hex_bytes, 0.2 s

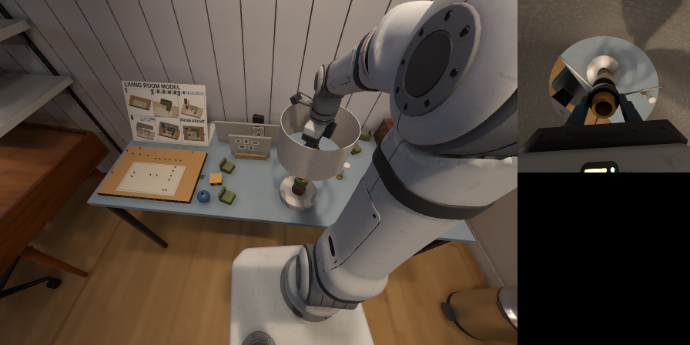R 171 456 437, 0 100 0, 57 0 82, 55. Base. Camera 752, 0 80 60, 100 0 0

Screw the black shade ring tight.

80080080080080888BA53800800800
